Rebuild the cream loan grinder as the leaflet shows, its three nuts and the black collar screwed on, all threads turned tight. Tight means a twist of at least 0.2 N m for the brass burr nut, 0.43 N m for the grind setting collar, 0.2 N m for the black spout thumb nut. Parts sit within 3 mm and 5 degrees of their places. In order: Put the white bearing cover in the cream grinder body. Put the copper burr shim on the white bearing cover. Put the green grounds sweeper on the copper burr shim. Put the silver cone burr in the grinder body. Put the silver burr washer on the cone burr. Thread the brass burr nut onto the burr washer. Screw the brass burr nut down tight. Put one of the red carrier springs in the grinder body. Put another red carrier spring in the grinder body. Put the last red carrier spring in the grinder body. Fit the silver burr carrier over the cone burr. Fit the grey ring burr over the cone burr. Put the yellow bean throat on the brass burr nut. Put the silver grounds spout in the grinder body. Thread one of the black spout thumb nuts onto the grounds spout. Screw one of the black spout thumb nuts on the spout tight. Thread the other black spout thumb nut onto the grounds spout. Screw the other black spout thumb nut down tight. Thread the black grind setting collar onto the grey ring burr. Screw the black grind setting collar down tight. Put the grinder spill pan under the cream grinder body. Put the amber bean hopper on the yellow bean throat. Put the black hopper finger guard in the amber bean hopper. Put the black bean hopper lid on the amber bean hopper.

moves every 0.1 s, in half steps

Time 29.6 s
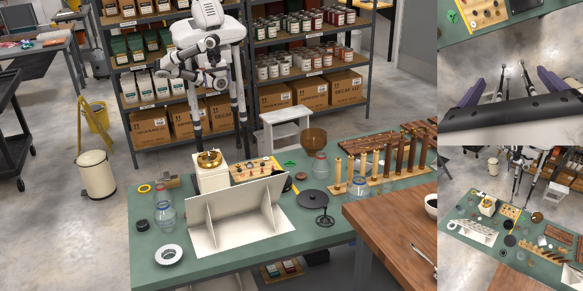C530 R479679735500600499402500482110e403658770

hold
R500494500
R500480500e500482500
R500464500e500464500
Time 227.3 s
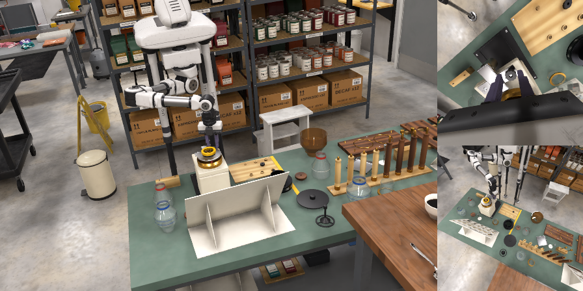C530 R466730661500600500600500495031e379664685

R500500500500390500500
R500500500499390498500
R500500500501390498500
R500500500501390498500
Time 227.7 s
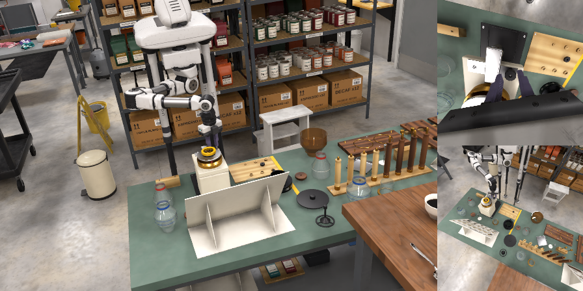C530 R466730661500600500573500568031e379667685

R500500500499390498500
R500500500500390500500e498518499
R500500500500390500500
R500500500500390500500
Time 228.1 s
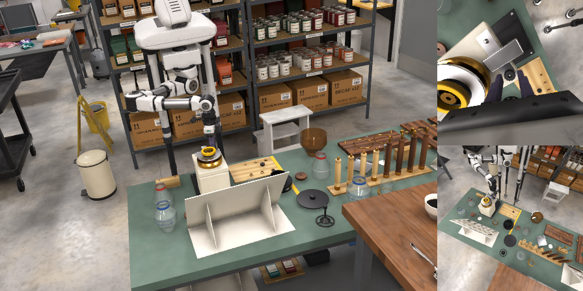C530 R466730661500600500502500600031e379670685

R500500500499390498500
R500500500501390498500
R500502500502390499500
R500504500500396500469
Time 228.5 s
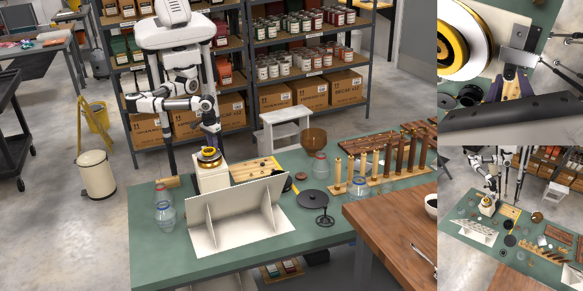C530 R466730661500600500430500571031e379672684

R500502500499434498500
R500500500500474500500
R500500500500496500500
hold
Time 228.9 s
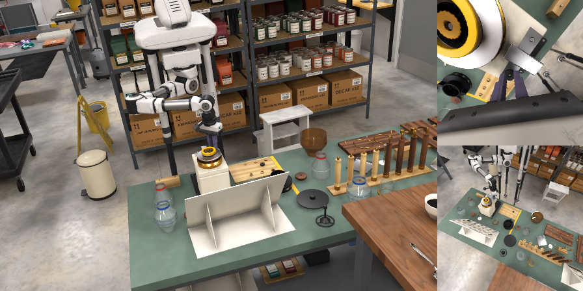C530 R466730661500600500417500555010e379673684

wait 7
R500504500
R500506500
hold
hold
R500506500500500500530
R500506500500502500500
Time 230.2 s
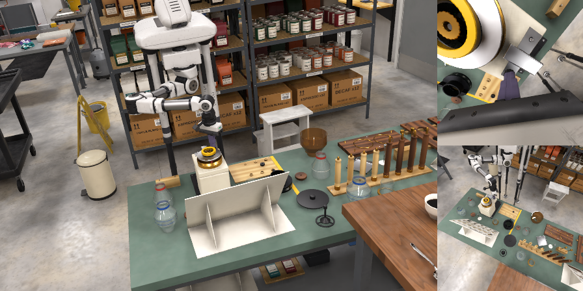C530 R466730661500600500417500556000e378673685

R500504500502504499500
R500502500502504501500
R499502498500506500500
R501502498500510500500
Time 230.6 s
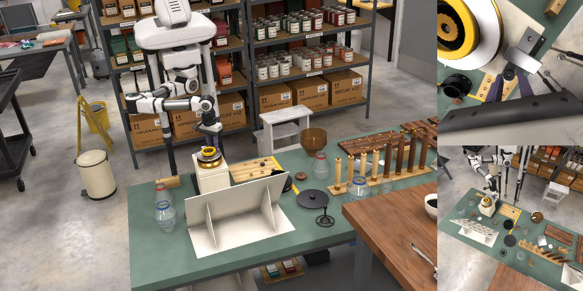C530 R466731661500600500419500558030e378673684

R500502500500516500500
R500504500500520500500
R500506500500518500500
R500504500500512500500
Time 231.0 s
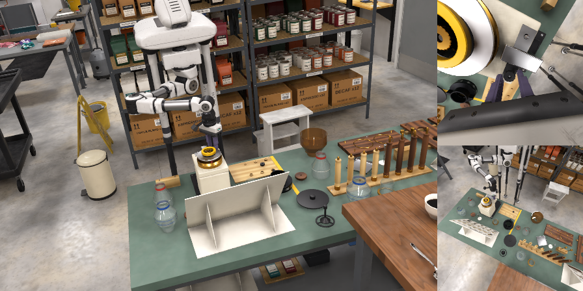C530 R466731661500600500427500568030e378673684

R500502500500506500500
hold
hold
R500500500500500500470
hold
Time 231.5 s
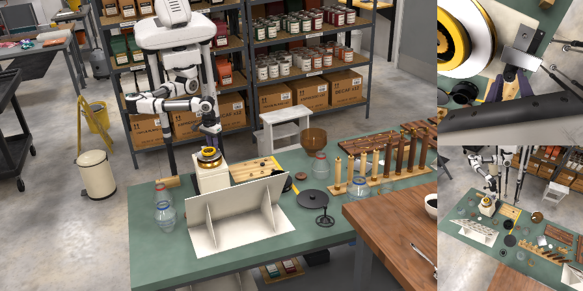C530 R466732661500600500429500570030e378673684

hold
hold
hold
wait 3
R498502501501542502500e499502498
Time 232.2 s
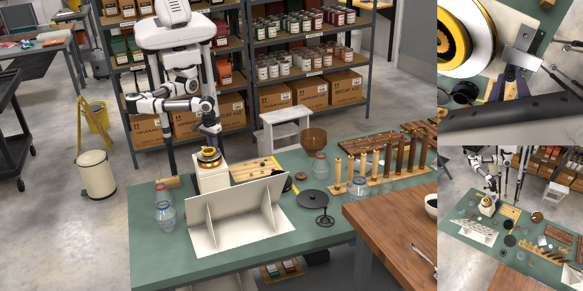C530 R466732661500600500429500570023e379673684

R500502500501586502500
R499502498501606502500
R499502498501606502500
R499502498501606502500
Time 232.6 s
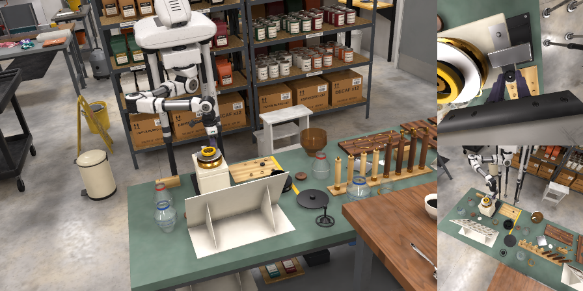C530 R466732661500600500489500599023e379672684

R499502498500606500500
R499502498498606501500e498496501
R499502498499606502500
R499502498501608502500
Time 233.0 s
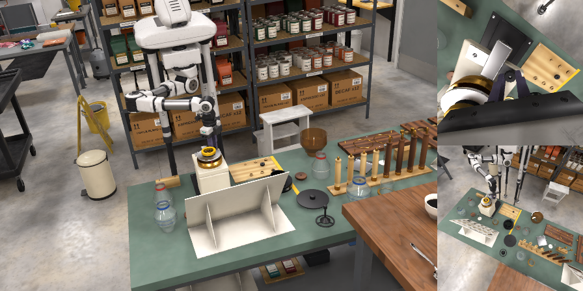C530 R466732661500600500561500579023e379670684

R499502498501608502500
R499502498499606502500
R499502496499606502500
R499502496499606502500e499490502
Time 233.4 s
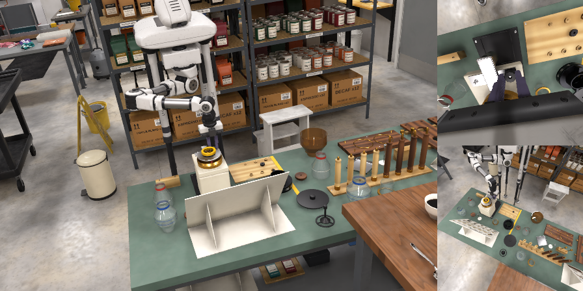C530 R467732661500600500599500513023e379667685

R497502497499600502500
R497502497499566502500
hold
hold
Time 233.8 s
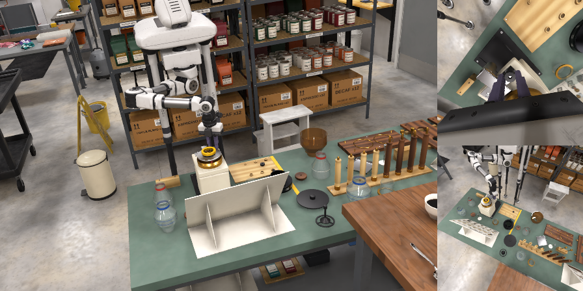C530 R467732661500600500594500467023e379666685

hold
R498502499501530502500
R498502499501552502500
R498502499501540502500
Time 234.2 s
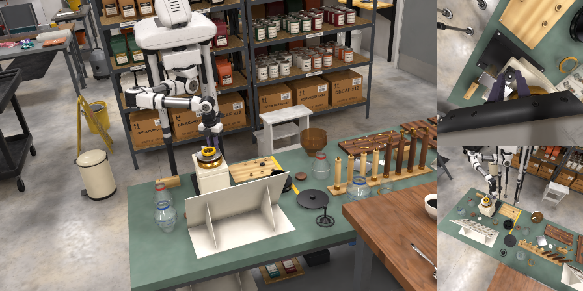C530 R467732661500600500587500451024e379665685

R498502499500518500500
hold
hold
R498502499501500502510
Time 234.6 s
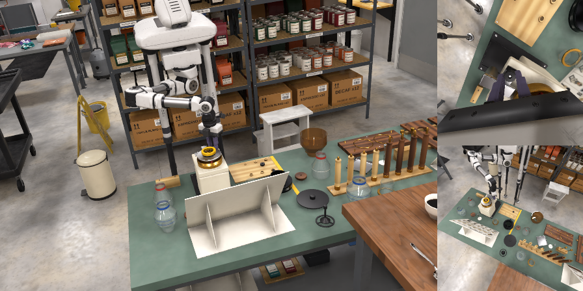C530 R466732661500600500583500444024e379664685

R498502499501500502507
hold
hold
R496500501
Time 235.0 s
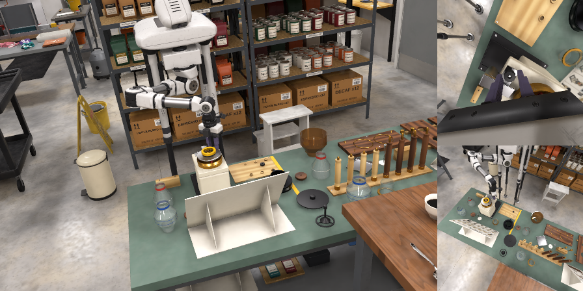C530 R467732661500600501583500444030e380664685

R498492501
R502480501498496501500
R514466506498482501500
R534466515500464500505e523494480
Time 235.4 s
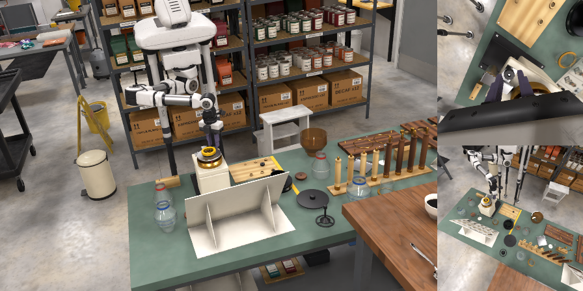C530 R468727662500600500587500451031e380662685

R559484522502442499500
R580508528500422500500
R588530534500412500500
R588544536500412500500
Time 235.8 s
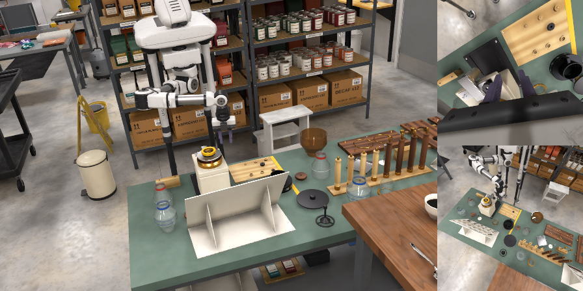C530 R485730668499600500600501506036e393665676

R588552534501412498500
R588554534501412498500
R590554535499412498500
R590552535499412498500
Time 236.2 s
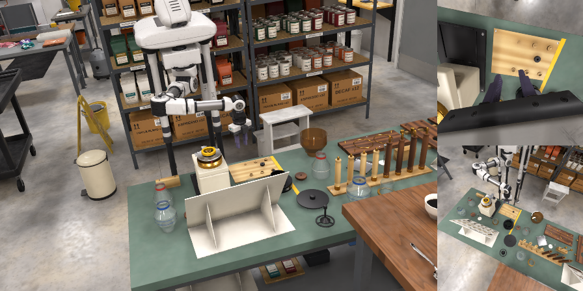C530 R504741675500600500576500565036e412672668

R588552534499412498500
R585554532499414498500e591538484
R576560529500424500500
R564566524502436499500
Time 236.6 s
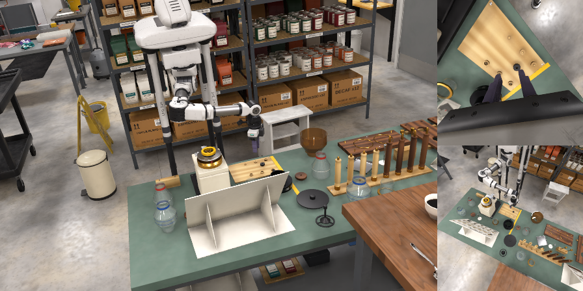C530 R521753681499600500527500596036e432679664

R541572517501458498500
R520574511499480498500
R507560502499494498500
R502540501
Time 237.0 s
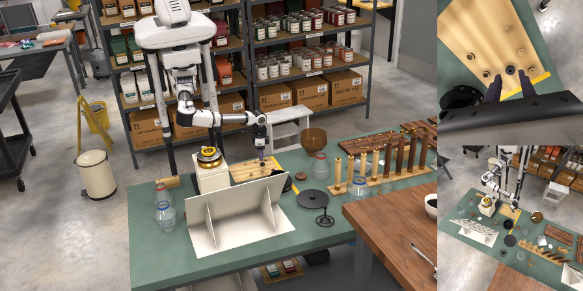C530 R525767683500600500513500599036e439687665

R500520500
hold
hold
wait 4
R500498500
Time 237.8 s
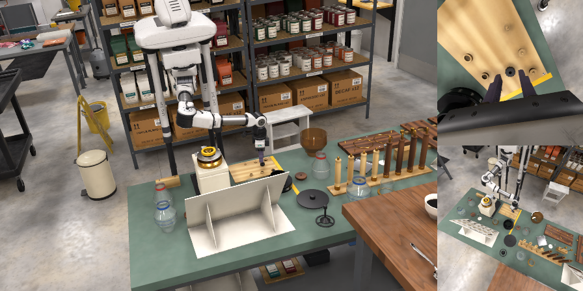C530 R525769683500600500513500599036e439688665

hold
hold
hold
R502508499
R504516499
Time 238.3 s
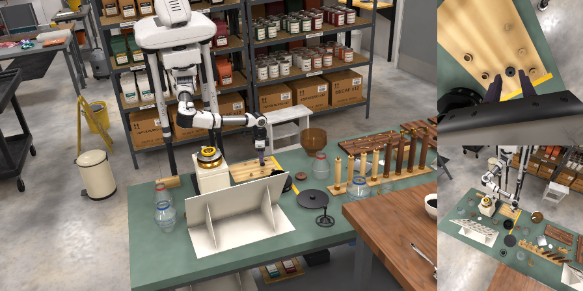C530 R526770683500600500513500599036e439689665

R504526499
R504530499
R504526501
R502518499
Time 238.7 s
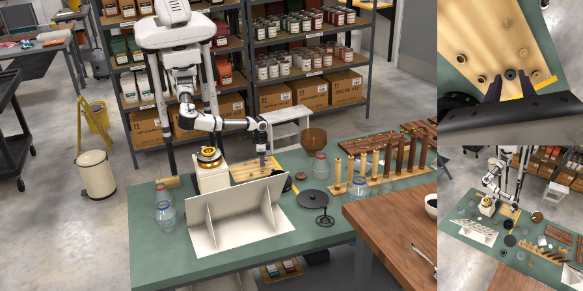C530 R526775683500600500513500599036e441691665

hold
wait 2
R500500500500500500464
hold
hold
